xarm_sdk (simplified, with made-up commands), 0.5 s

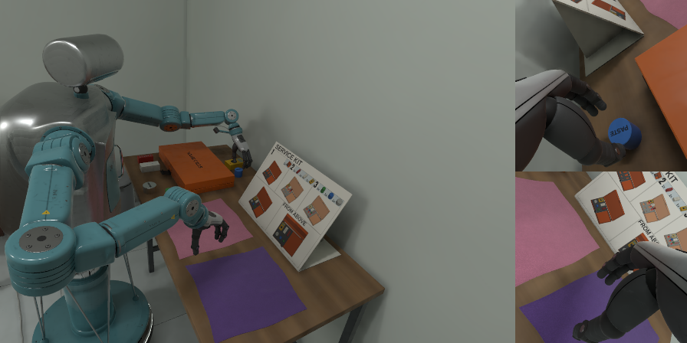R 421 -310 117, 0 0 -100, 82 57 0, 70, tips 15 4 124, 21 89 125, 4 90 125. L 655 276 69, 0 0 -100, -50 87 0, 54, tips 15 -14 124, 21 -82 125, 4 -84 125. Base. Camera 305 -983 730, 30 83 -47, 95 -27 12
right.set_servo_cartesian([420.8, -309.9, 117.4, -179.9, 0.1, 124.7])
right.set_gripper_position(623)
right.move_thumb(14.8, 4.1, 124.5)
right.move_index(21.2, 89.5, 125.5)
right.move_middle(4.1, 89.5, 125.3)
left.set_servo_cartesian([654.9, 276.1, 68.8, 180.0, -0.2, -150.3])
left.set_gripper_position(481)
left.move_thumb(15.5, -13.8, 124.1)
left.move_index(20.9, -81.9, 125.2)
left.move_middle(3.7, -84.2, 125.0)
base.move(0.0, 0.0, 0.0)

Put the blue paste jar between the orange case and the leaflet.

right.set_servo_cartesian([421.0, -310.0, 117.3, -179.9, 0.1, 124.7])
right.set_gripper_position(619)
right.move_thumb(14.7, 4.1, 124.4)
right.move_index(21.2, 88.9, 125.3)
right.move_middle(4.1, 89.4, 125.3)
left.set_servo_cartesian([652.0, 273.7, 33.9, 180.0, -0.2, -150.4])
left.set_gripper_position(511)
left.move_thumb(15.4, -9.8, 124.2)
left.move_index(20.9, -83.0, 125.2)
left.move_middle(3.7, -83.1, 125.0)
base.move(0.0, 0.2, 0.0)
